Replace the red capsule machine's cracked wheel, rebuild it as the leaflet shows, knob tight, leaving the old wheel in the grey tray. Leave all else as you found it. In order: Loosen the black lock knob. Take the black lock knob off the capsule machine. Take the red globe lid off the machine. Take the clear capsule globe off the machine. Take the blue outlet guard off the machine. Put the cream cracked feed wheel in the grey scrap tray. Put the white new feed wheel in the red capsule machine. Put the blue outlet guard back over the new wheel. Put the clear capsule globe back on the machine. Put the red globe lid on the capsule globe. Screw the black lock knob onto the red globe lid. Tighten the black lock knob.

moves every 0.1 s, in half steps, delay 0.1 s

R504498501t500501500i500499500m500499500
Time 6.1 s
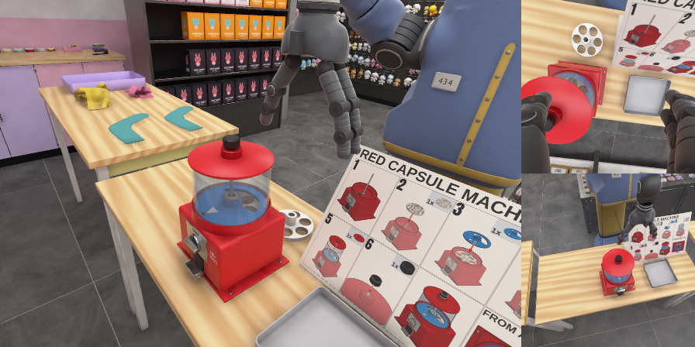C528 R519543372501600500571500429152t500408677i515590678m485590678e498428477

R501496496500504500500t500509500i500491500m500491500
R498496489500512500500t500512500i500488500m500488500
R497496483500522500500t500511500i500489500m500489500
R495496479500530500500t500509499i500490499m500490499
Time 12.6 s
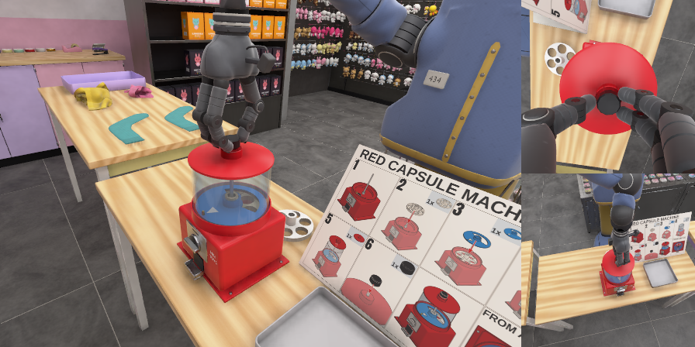C528 R487552381500600500433500425029t500471676i515523678m485522678e496439488

Ri500500499m500499500
Rt500507498i500495498m500495498
Rt500518494i500487495m500487495
Rt500527489i500478492m500479491
Rt500528487i500476490m500477490
Rt500528487i500476490m500476490
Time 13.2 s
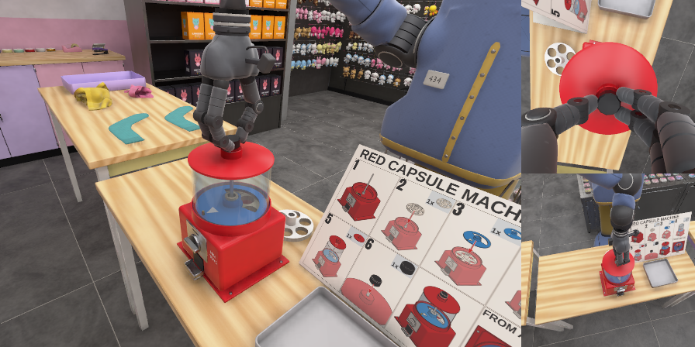C528 R487552381500600500433500425021t500476675i515520677m485520677e496439488

hold
hold
Ri500476490
hold
R504494501
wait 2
R504494501500478500500
R504494501500452500500
R504494501502426500500e513482492
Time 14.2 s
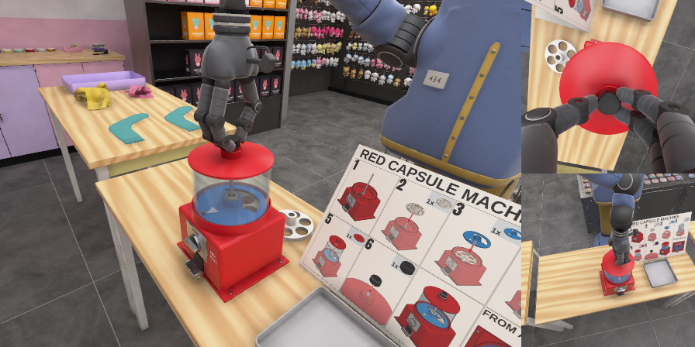C528 R487552381500600500442500419021t500476675i515520677m485519677e496439489

R504494501502408502500
R504494501502398502500e520472491
R504494501500396500500
R504494501502396500500e522472489
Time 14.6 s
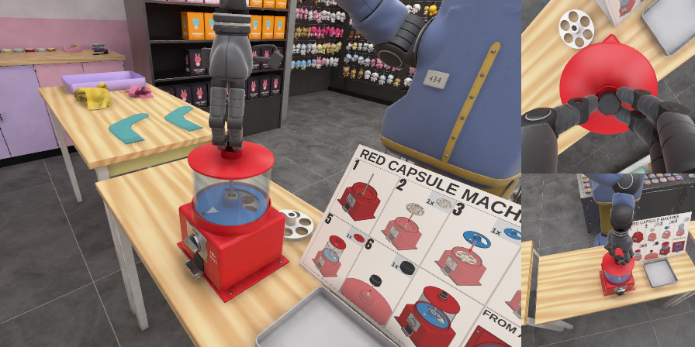C528 R487552381500600500503500400021t500476675i515520677m485520677e500434488

R506494501502396500500
R506494501502396500500e527470486
R506494503500396500500
R506496503500394500500e529470484
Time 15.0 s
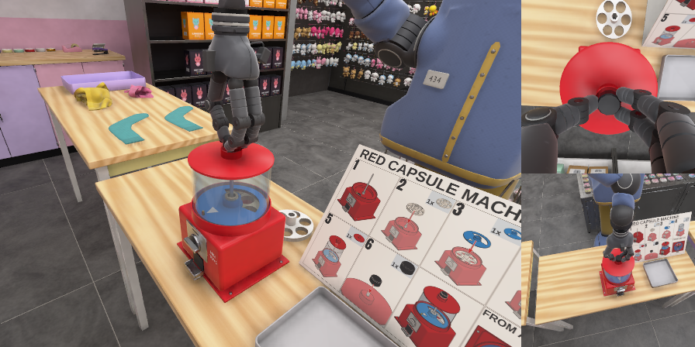C528 R487552381500600500570499429021t500476675i515520677m485520677e504428486

R506496503502394502500
R506496503502394502500
R506496503502392502500e531472481
R505496505500392500500
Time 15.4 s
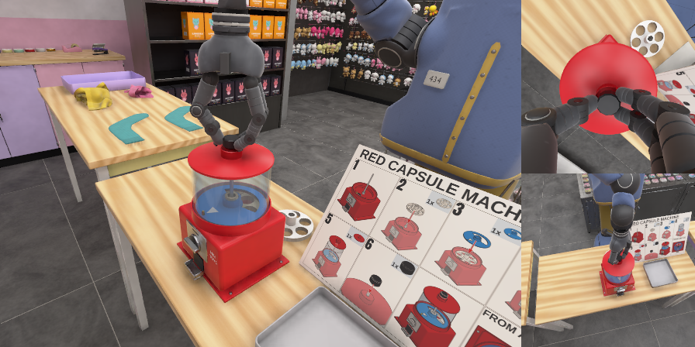C528 R487552381500600500600500497021t500476675i515520677m485519677e511421484

R505496505502392500500e536468478
R503496505502392502500
R503496505500392502500m500479491e539470474
R503496505500394500500
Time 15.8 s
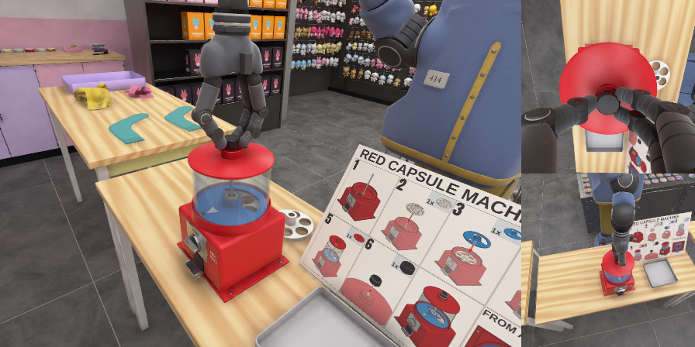C528 R487552381500600500572500569021t500475675i515519677m485518677e518414480

R503496505500398500500
R501496504500400502500e514492486
R502496502500400502500e501502492
R502496502502400500500e497506495
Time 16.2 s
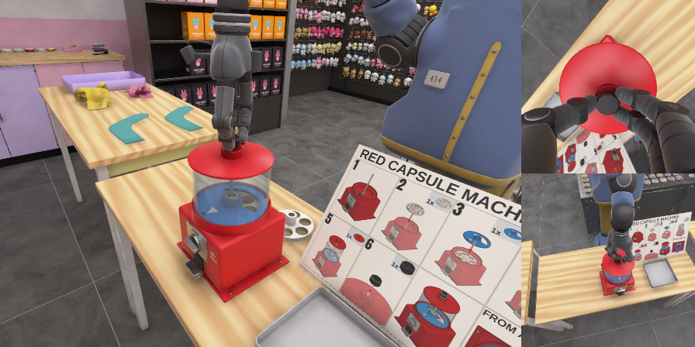C528 R487552381500600500507500600021t500475675i515519677m485518677e525409476

R502496502502400500500e497506495
R502496502500402500500e496504497
R502496502500402502500e496502499
R502496502500402502500e496504497
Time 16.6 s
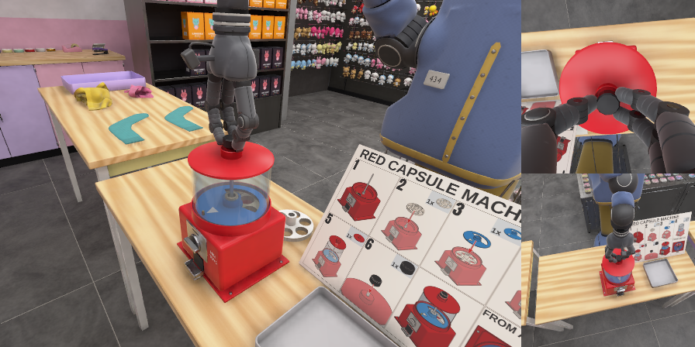C528 R487552381500600500440500580021t500475675i515519677m485518677e525410476

R502496502500400500500e496504497
R502496502502402500500e494506497
R504496501502424500500
R504496501500460500500
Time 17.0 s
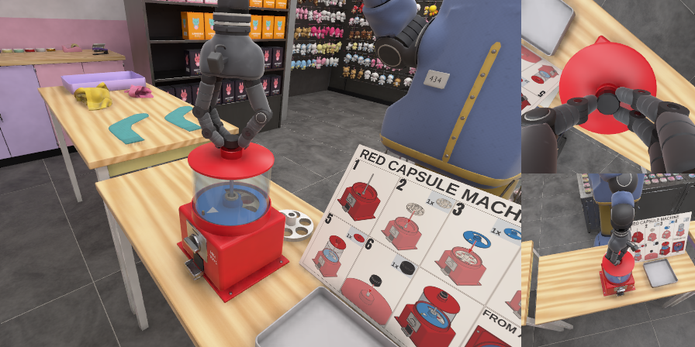C528 R487552381500600500402500522021t500475675i515519677m485518677e525409476

Re492506499
hold
hold
hold
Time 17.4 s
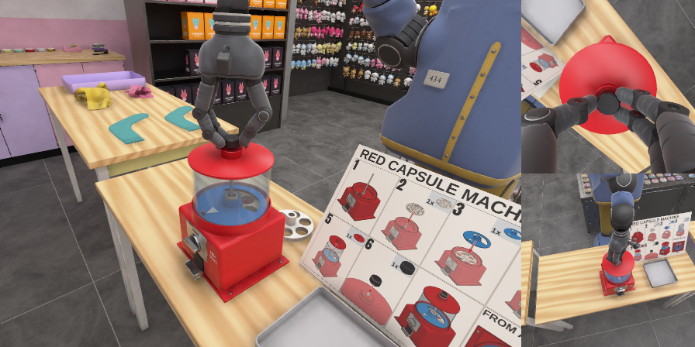C528 R487552381500600500401500512021t500475675i515519677m485518677e525409476

Rt500515495i500488496m500489497
Rt500499500i500499500m500499500
Rt500498500i500501500m500501500
Rt500498500i500501500m500501500
Rm500501499
hold
R504498501500524500500t500497499i500504499m500504499e466526513
R502498500500564500500t500497500e434552530
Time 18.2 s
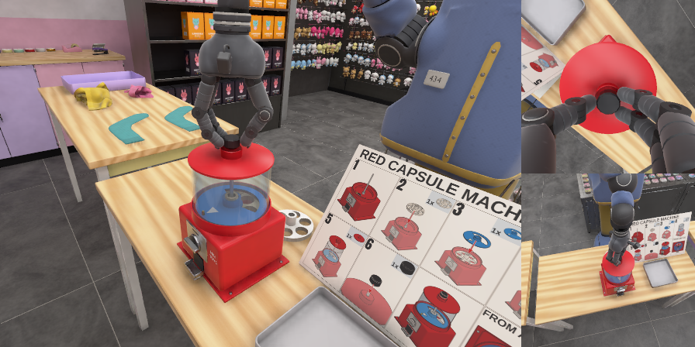C528 R487551381500600500401500512027t500472676i515522678m485521677e525409476

R500498500500596500500t500498500i500504499m500504500
R502496500500606500500t500501500i500503500
R507496497500606500500t500501501i500503501m500504501
R507496497500606500500
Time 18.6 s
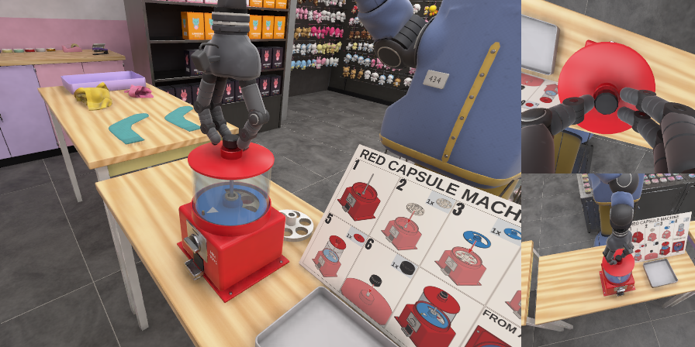C528 R487551381500600500425500566034t500470675i515526677m485525677e514418482

R502498498500604500500
R502498500500604500500i500501500e468534507
R502498500500602500500t500499500m500501500
R502496498500600500500
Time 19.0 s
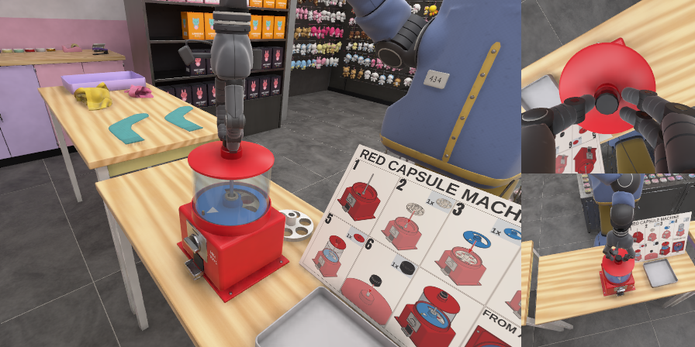C528 R487551381500600500492500600035t500470676i515528678m485528678e507425485

R502498500500602500500e473534504
R504498501500604500500
R504498499500602500500i500501500
R504498499500600500500m500501500e477532502
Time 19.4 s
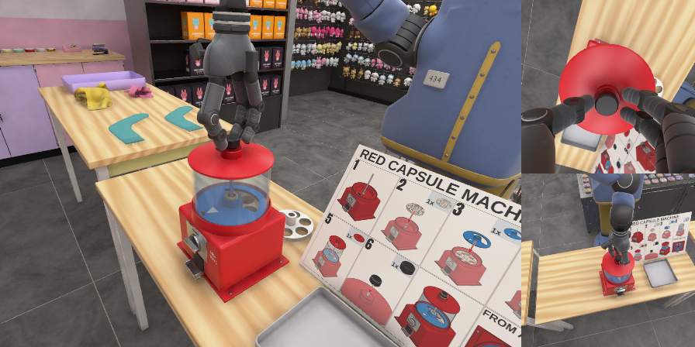C528 R487551381500600500562500578037t500470676i515529678m485529678e501431487

R504498499500602500500
R502496498500600500500
R502498500500600500500e479532503
R502498500500602500500
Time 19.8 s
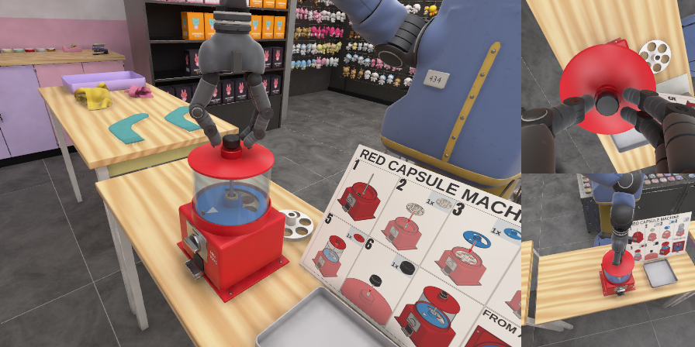C528 R487551381500600500599500516037t500470676i515529678m485529678e497438488

R504498499500602500500e484528501
R504496499498602500500
R504496499498602500500e484528501
R502498500500602500500
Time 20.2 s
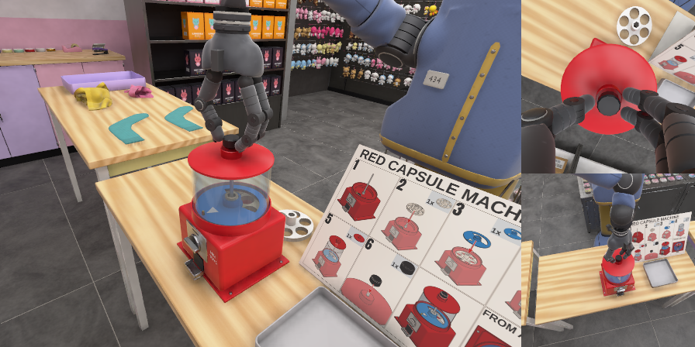C528 R487551381500600500584500446037t500470676i515529678m485529678e493443489

R502498498500600500500e487526496
R504498499500602498500
R504496501500600498500e486526500
R502498500500592500500e492516501
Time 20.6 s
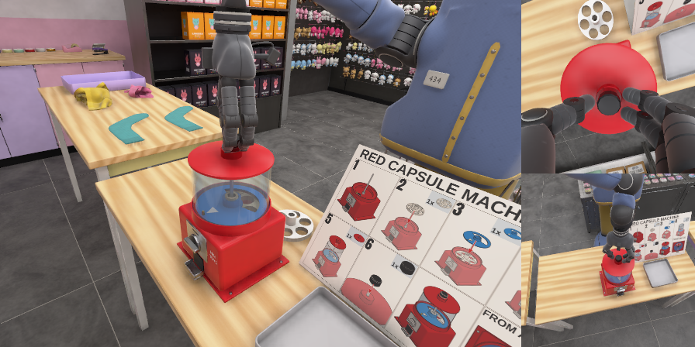C528 R487551381500600500524500403037t500470676i515530678m485530678e491448489

R502498500500590500500t500504500i500495500m500495500e504492499
R504498499500594500500e504492499
R504496499500594500500t500504500
R504498499500564500500t500504500i500495500m500495500
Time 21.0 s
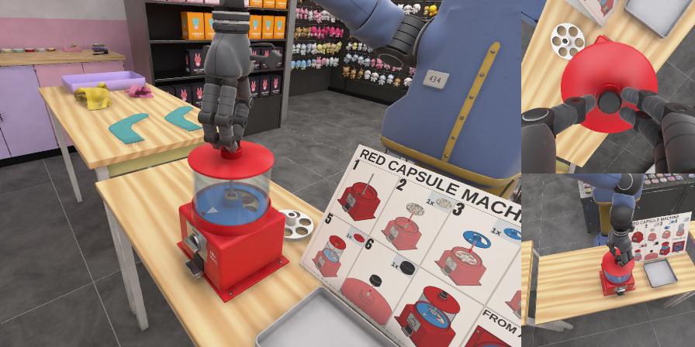C528 R487551381500600500457500410032t500472676i515527678m485527678e491448489

R502498500500526500500t500504500i500495500m500495500
Rt500499500
Ri500501500m500495500
R502498498500494502500t500505499i500496499m500497499e502496500
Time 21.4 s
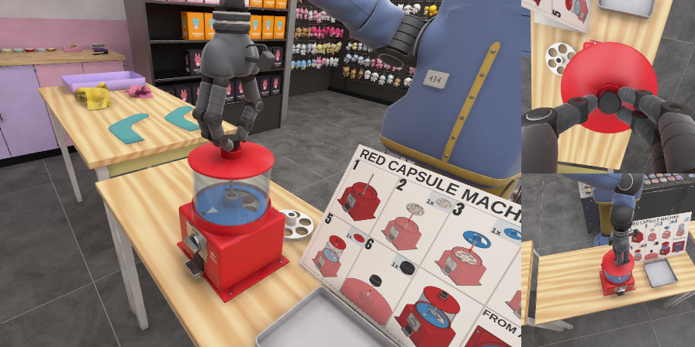C528 R487551381500600500433500426026t500474677i515523678m485522678e490450489

R502498498500464502500t500511497i500492497m500493497e512478500
R504498501500428500500t500514496i500490497m500492497
R504496499500406500500t500511496i500492497e512476500
R504496499500400500500t500511496i500490497m500491497
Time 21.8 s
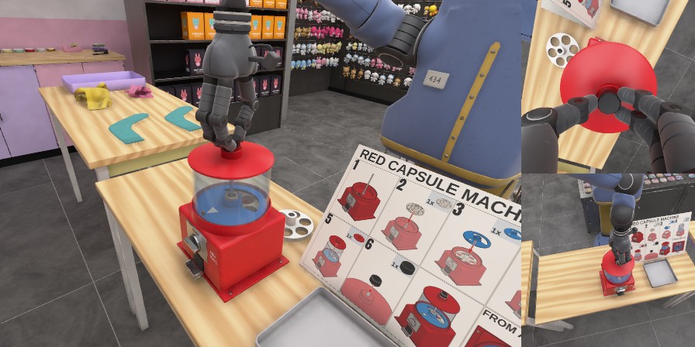C528 R487551381500600500455500411023t500476676i515522678m485521678e492446489

R504496499500398502500t500513495i500489496m500490496e513478496
R504496499500398500500
R506496499500398500500e515478494
R506496499502398500500
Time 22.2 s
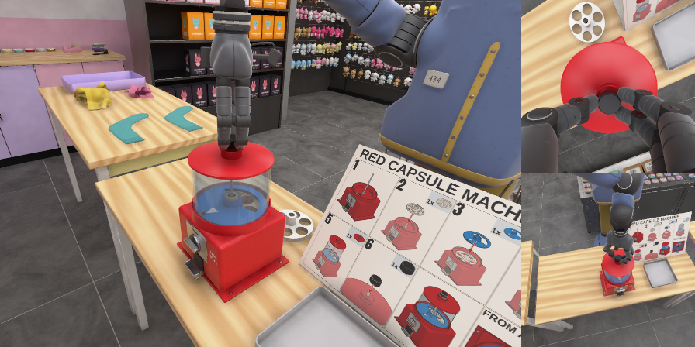C528 R487551381500600499526499404023t500476676i515522678m485521677e494441489

R506496499502396502500e518474491
R506496501500398500500
R506496501500398500500e519476495
R506496501500398500500
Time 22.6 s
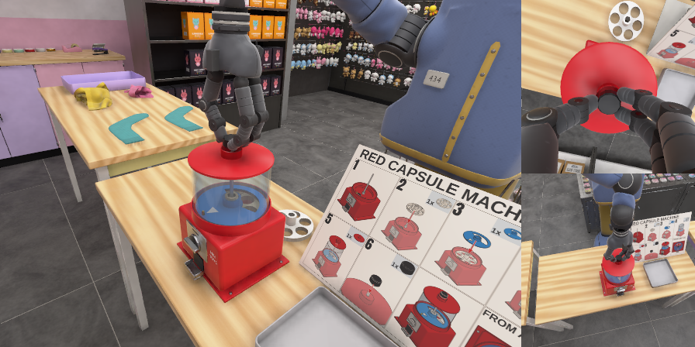C528 R487551381500600500585500447023t500476676i515522677m485520677e498435488

R508496501502398500500e522472487
R506496503502398500500e522472487
R506496503500398500500
R506496503500398500500e524474490
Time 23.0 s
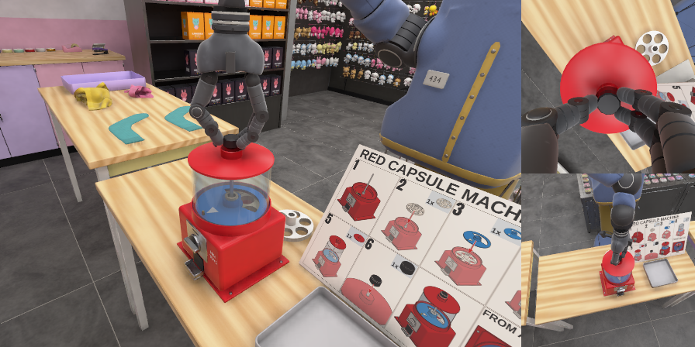C528 R487551381501600500598499518023t500475676i515521677m485520677e504429486

R504498503500398500500
R504496503500398502500
R504496503500394502500e529472482
R504496503502394500500t500515495i500491498m500492498
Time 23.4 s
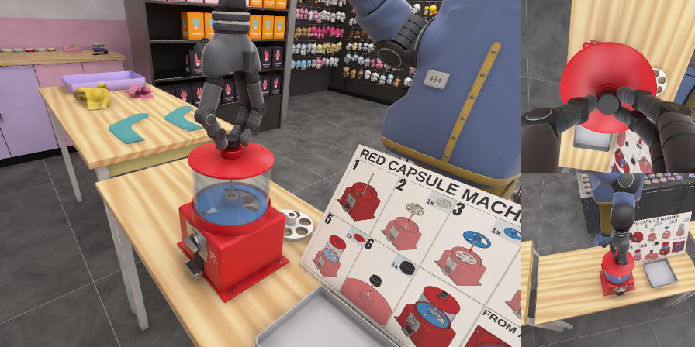C528 R487551381501600500560500580023t500475676i515521677m485520677e509423484

R502498502502394500500
R502498502500392500500e534472479
R502498502500394500500
R502498502500396502500
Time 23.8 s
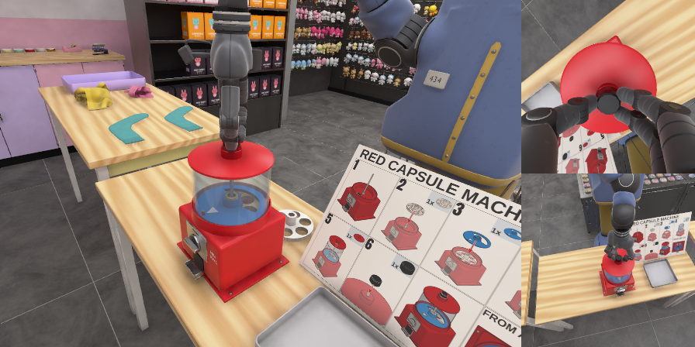C528 R487551381501600500486500599023t500475676i515521678m485520677e517416481

R502498502500398502500
R502498500500400500500
R500498500502402500500e519488481
R500498500500402500500e506498489
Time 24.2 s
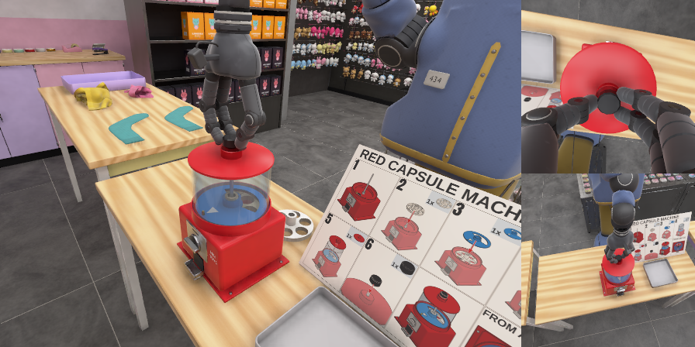C528 R487551381500600500422500563023t500475676i515521678m485520677e524410477

R502498500500418500500t500509497i500494498m500495498e496504497
R502498500500456500500t500501500i500499500m500499500
R502498498500486502500t500499500i500501500m500501500
R502498498t500497500i500502500m500502500
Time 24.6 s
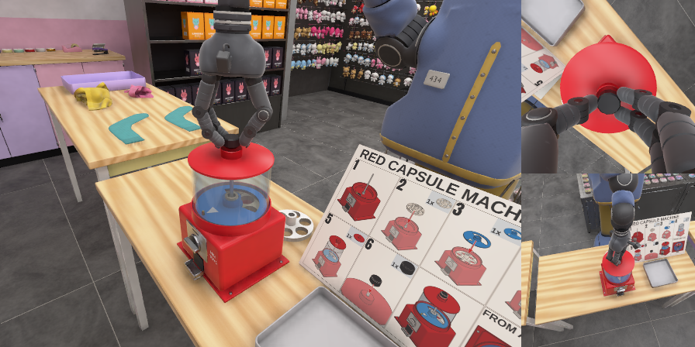C528 R487551381500600500401500513024t500475676i515521678m485520678e525409476

Ri500502500m500503500
Ri500502500m500502500
R502498498500516500500t500496500i500506500m500507500e472522508
R502496498500556500500t500496500i500506500e435550528
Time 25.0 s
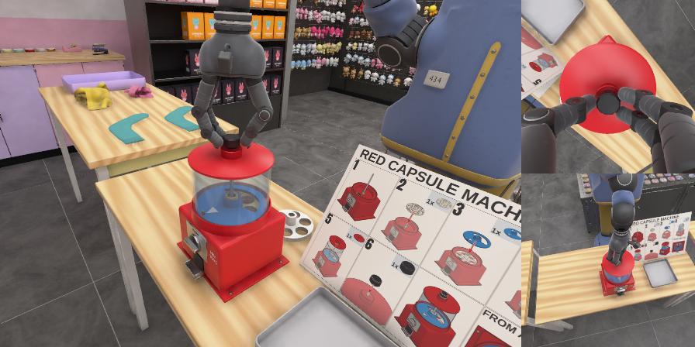C528 R487551381499600500401499512029t500472676i515523678m485523678e526409476

R502498500500592500500t500498500
R502500502500606498500
R504498499500606500500
R507496497500604500500m500501500
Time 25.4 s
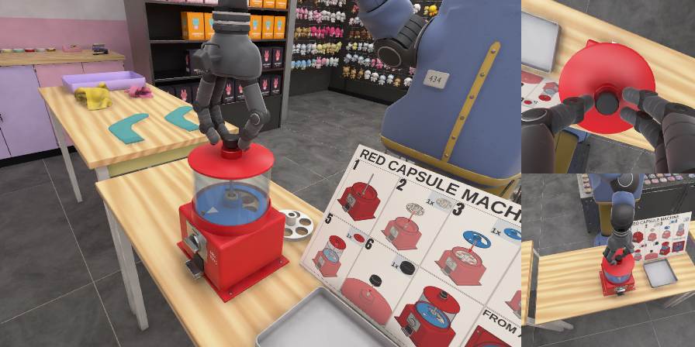C528 R487551381500600500422500563038t500469676i515529678m485529678e514418482

R505496497500606500500
R502498500500606500500e468534507
R502498500500604500500
R504498499500602500500
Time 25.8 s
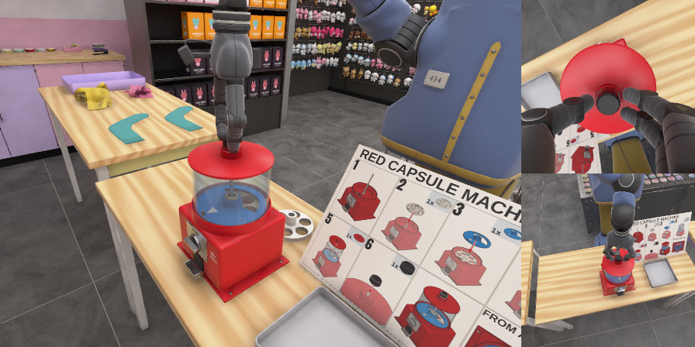C528 R487551381500600500488500599038t500469676i515529678m485529678e507425485

R502498498500600500500e473534506
R502498500500602500500
R504496499500602500500
R504498499500602500500e477532504
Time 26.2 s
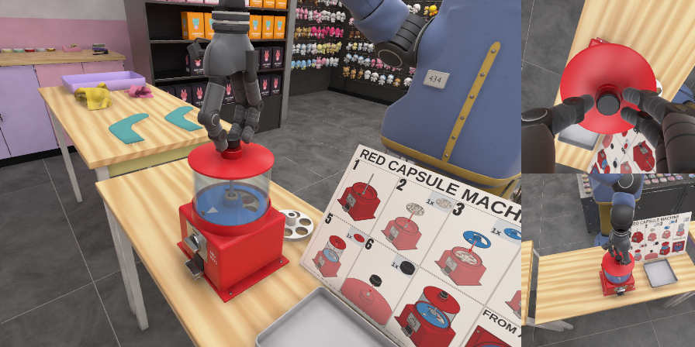C528 R487551381501600500558500581038t500469676i515529678m485529678e502431487

R504498501500600500500
R504498501500600500500
R502498498500602500500e477534502
R502498498500602500500
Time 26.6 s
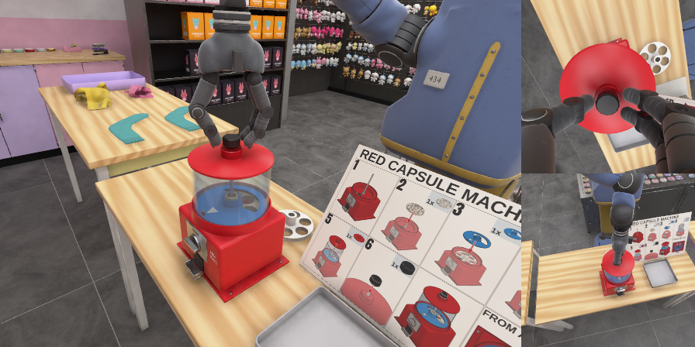C528 R487551381500600500598500521038t500469676i515529678m485529678e497438488

R502498498500602500500e482528501
R502498498500602500500
R504498499500602500500e484528501
R504498501500602500500
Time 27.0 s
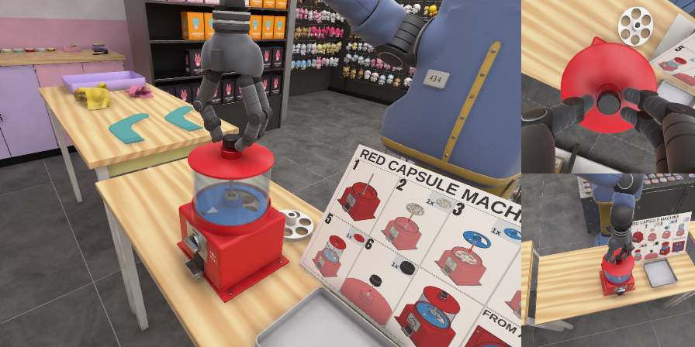C528 R487551381500600500586500449038t500469676i515529678m485529678e493443489

R504496501498602500500e486526502
R502498500498602500500
R502498498500598500500
R502498498500596498500e490522496
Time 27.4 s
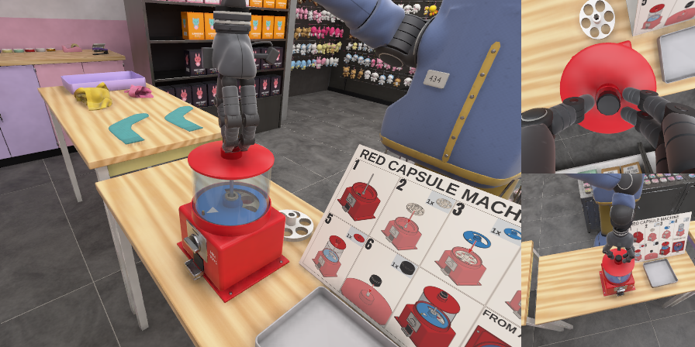C528 R487551381500600499529499404038t500469676i515529678m485529678e490448490

R504498499500590500500t500503500i500496500m500497500e505494497
R504496501500592500500t500505500i500495500m500496500e506490499
R506496501500596500500i500495500m500496500
R504498501498572500500t500505500i500495500m500496500
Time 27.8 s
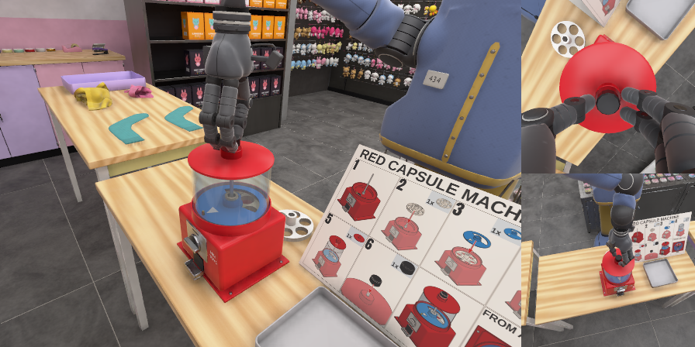C528 R487551381500600500461500408033t500471676i515527678m485528678e491448489

R500498500500534500500t500505500i500495500m500496500e494510499
R502498498t500499500i500495500m500496500
Rt500499500i500500499m500496501
R502498498500496500500i500500499m500496500
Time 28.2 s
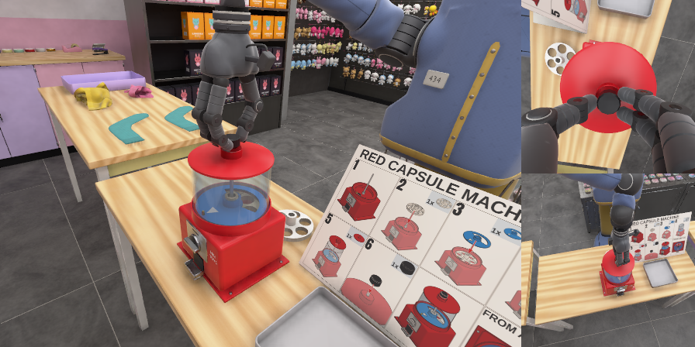C528 R487551381500600500433500426027t500474677i515523679m485523678e490450489

R502498500500470500500t500503499i500498499m500500499e510482502
R504498501500434502500t500508498i500494499m500497499
R504496499500408502500t500511496i500492498m500496498e514472498
R504496499500400500500t500511496i500491498m500494498
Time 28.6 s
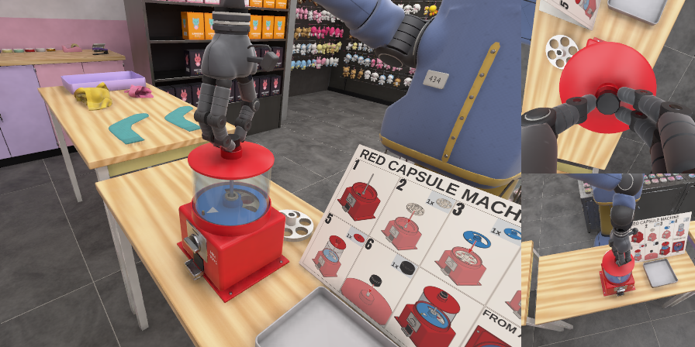C528 R487552381500600500452500413025t500473677i515522678m485521677e491447489

R502496498500398500500t500512496i500490497m500492497e512478498
R502496498500398500500t500513496i500489497m500491497
R504496499502398500500t500514495e515478494
R504496499502398500500
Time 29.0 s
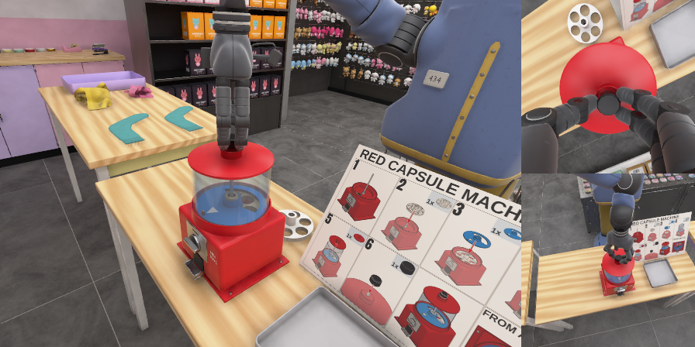C528 R487552381500600499523499403023t500475676i515520678m485520677e494441489

R504496499500398502500e517474493
R504496501500398502500
R504496501500400500500
R504496499502398500500e520476489
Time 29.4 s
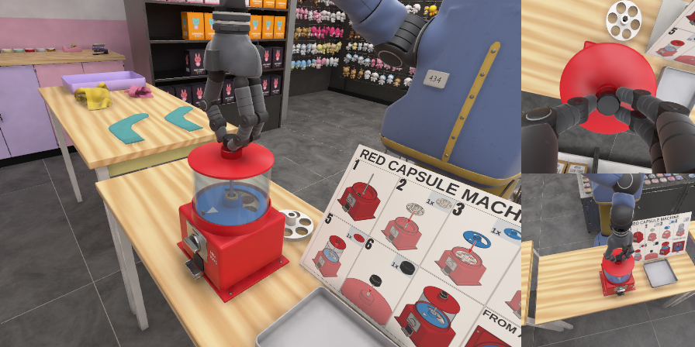C528 R487551381500600499583500444023t500475676i515520678m485520677e498436488

R504496501502398502500
R504496499500398502500e524470488
R504496501500398500500
R504496501500396500500
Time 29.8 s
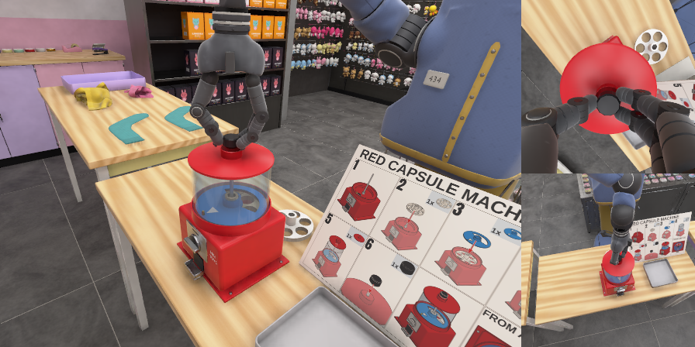C528 R487551381501600500599500514023t500475676i515520678m485520677e503430486

R504498501500398500500e525474486
R504496501500398502500
R504496501500396502500
R504496501500396502500e529474482
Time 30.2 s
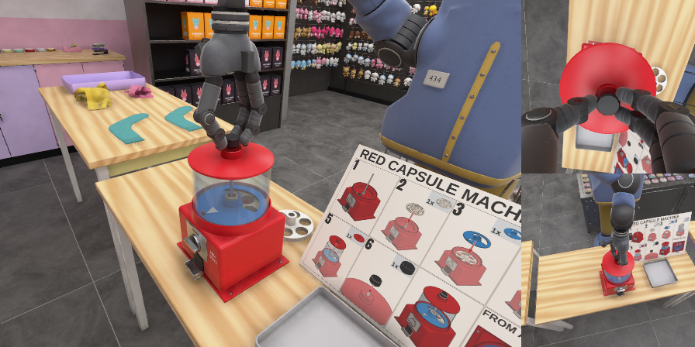C528 R487551381501600500562499578023t500475676i515520678m485520677e509423484

R504496501500396500500
R504496501500394500500
R502498500500392500500e534472477
R504496501500394502500
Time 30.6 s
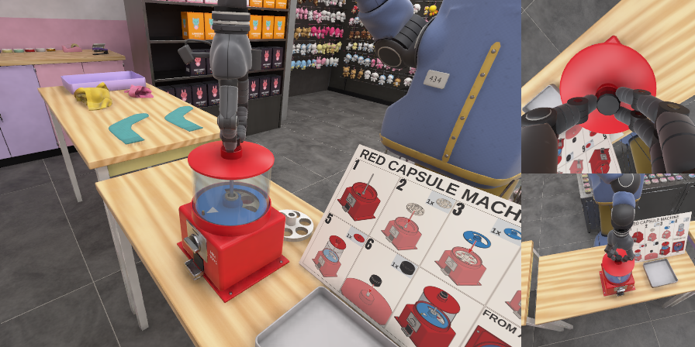C528 R487551381501600501490500600023t500475676i515520678m485520677e516417481

R504496501500396502500
R504498501500400500500i500489496
R502498500500402500500e519490485
R502498500500404500500e508498491
